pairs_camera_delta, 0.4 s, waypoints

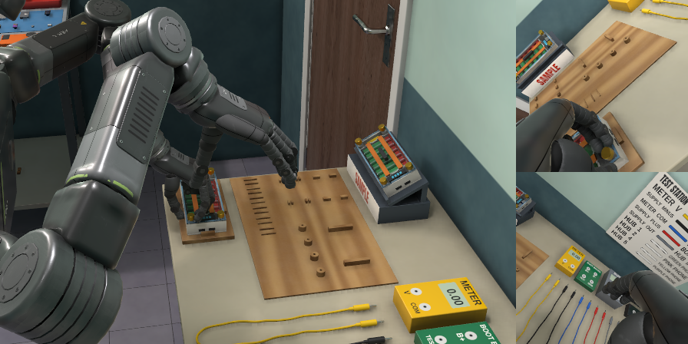R -22 5 952, 0 85 52, 98 -10 16, 96, tips 15 -12 123, 21 106 124, 4 106 125, -13 107 122, -28 104 102. L -135 80 1414, -1 86 51, -100 2 -6, 19, tips 14 -30 125, 24 -63 125, 6 -64 126, -10 -41 66, -22 -39 59. Base. Camera 856, 0 -85 -52

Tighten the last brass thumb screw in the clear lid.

R: position x=+1 y=+0 z=-1 rotation rx=+0.1 ry=+0.0 rz=+0.0 | L: position x=+2 y=+2 z=-3 rotation rx=+0.7 ry=-49.9 rz=-29.9 grip=-1 thumb thumb_x=-1 thumb_y=+0 thumb_z=+0 middle middle_x=+0 middle_y=+0 middle_z=+0 ring ring_x=+0 ring_y=+0 ring_z=-1 little little_x=+0 little_y=+0 little_z=-1 | base forward=+0 left=+0 turn_left=+0.0
